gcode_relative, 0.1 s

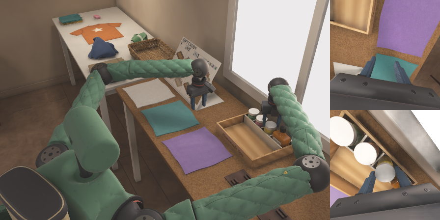R 922 -261 97, 0 0 -100, 53 -85 0, 54. L 766 56 160, 0 0 -100, -92 40 0, 51. Base. Camera -282 -662 1057, 60 54 -59, 65 -76 -4

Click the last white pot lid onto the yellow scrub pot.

T1 G91 G1 X-0.3 Y0.0 Z-2.2 A0.0 B0.0 C0.0 S43.7
